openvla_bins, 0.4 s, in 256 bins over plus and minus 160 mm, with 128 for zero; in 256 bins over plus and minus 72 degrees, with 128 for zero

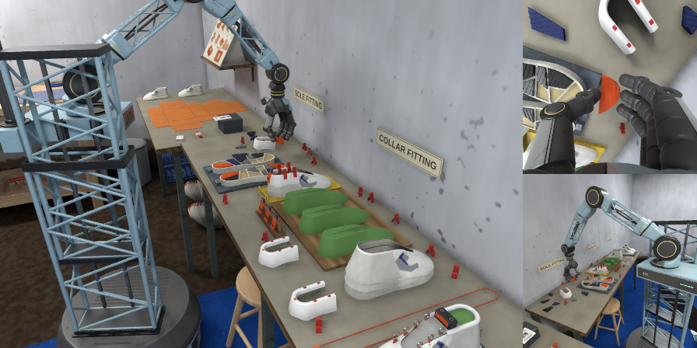R 75 -169 1765, 3 90 44, 78 -30 55, 32, tips 0 -28 175, 30 24 177, 0 28 178, -30 25 177. Base. Camera 717, -3 -90 -44

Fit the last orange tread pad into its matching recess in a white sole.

100 163 86 129 178 152 29 128 128 128 128 128 128 128 127 127 128 127 128 128 128 128
